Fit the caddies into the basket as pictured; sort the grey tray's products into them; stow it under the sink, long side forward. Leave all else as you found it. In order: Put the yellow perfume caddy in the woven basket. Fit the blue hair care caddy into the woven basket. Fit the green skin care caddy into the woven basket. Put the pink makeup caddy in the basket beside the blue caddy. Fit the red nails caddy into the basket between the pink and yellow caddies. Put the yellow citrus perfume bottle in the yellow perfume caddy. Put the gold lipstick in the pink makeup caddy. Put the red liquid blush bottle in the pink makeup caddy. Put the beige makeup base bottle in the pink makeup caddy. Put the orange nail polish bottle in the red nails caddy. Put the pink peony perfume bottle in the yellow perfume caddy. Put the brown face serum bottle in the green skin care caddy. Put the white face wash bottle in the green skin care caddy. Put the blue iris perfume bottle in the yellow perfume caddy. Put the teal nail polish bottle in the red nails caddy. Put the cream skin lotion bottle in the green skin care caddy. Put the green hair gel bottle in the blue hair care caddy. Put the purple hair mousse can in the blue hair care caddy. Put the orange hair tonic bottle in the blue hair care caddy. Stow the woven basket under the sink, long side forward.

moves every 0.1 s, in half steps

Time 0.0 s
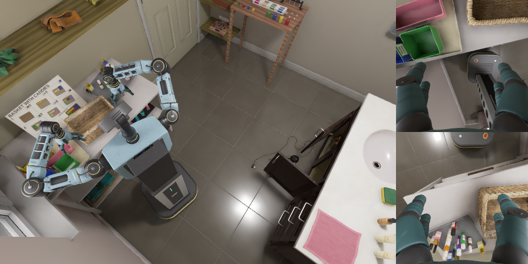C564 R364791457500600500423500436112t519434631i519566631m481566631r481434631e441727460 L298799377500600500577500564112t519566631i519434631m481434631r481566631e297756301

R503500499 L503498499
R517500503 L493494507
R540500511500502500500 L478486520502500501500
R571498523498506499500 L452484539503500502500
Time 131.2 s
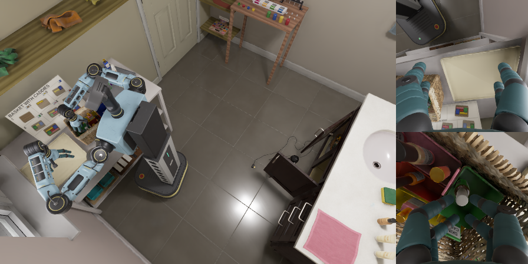C564 R287831423500600500482500402024t519480630i519520631m481513629r481487628e334755479 L288796348497600504424500435112t519566631i519434631m481434631r481566631e329759283

Rm500506502r500493502
Rm500505501r500494502
Rt500499500m500504501
Rr500497501
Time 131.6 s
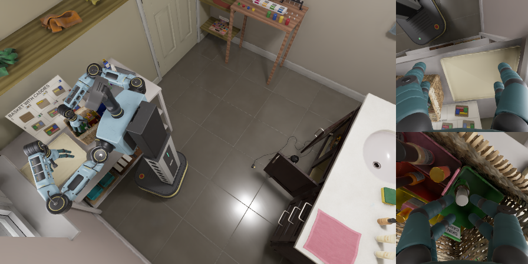C564 R287831423500600500482500402025t519479631i519520631m481520631r481480631e334755479 L288796348497600504424500435112t519566631i519434631m481434631r481566631e329759283

hold
hold
R503474502
R504448505t500495500i500506500m500506500r500494500e507470504
R505418519501498503500
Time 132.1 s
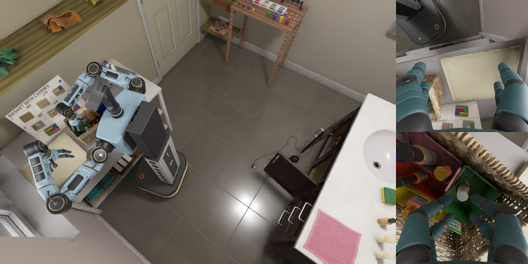C564 R287825423500600500482500402030t519476631i519523631m481523631r481477631e335752480 L288796349497600504424500435112t519566631i519434631m481434631r481566631e329759283

R509402539500496504500
R513410569501494506500
R517432598500492507500
R520464620502490508500
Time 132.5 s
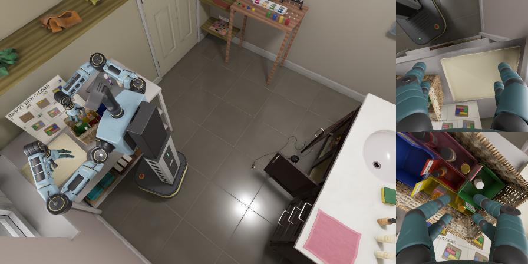C564 R289811436496600500486500401036t519474631i519526631m481526631r481474631e341744489 L288796348497600504424500435112t519566631i519434631m481434631r481566631e329759283

R522484629501488510500
R522496631503488511500
R524500632503486511500
R524500632503486511500
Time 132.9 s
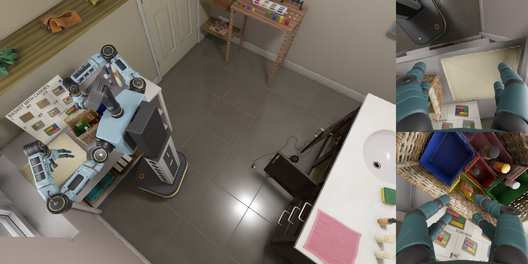C564 R292810459488599500494499400036t519474631i519526631m481526631r481473631e355744506 L288796349497600504424500435112t519566631i519434631m481434631r481566631e329759283

R524500632502486513500
R521500633502486513500e593520562
R521500633500486514500e592522552
R522500631500484514500e593522543
